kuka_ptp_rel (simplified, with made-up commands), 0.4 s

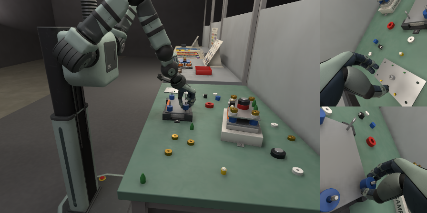R joints 139 -10 15 118 -9 15 -18, 473 -28 919, 0 0 -100, 82 57 0, 21, tips 13 22 104, 20 55 105, 4 56 105, -9 36 47. L joints 161 15 -56 127 -46 -14 -58, 374 390 1014, 1 -1 -100, -94 34 -1, 38, tips 13 -14 105, 20 -64 106, 5 -65 105, -8 -34 55. Torso joints 723. Base. Camera 459 -885 1248, -11 92 -37, 99 12 1

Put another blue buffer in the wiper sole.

R: PTP_REL {A1 -1.69, A2 -0.35, A3 -0.18, A4 -0.60, A5 0.08, A6 1.08, A7 -0.19}
R: GRIP(18.9)
R: SET_thumb({thumb_x -1.0, thumb_y -14.5, thumb_z 3.8})
R: SET_index({index_x 1.2, index_y 8.3, index_z 2.1})
R: SET_middle({middle_x -0.9, middle_y 6.9, middle_z 2.0})
L: GRIP(38.6)
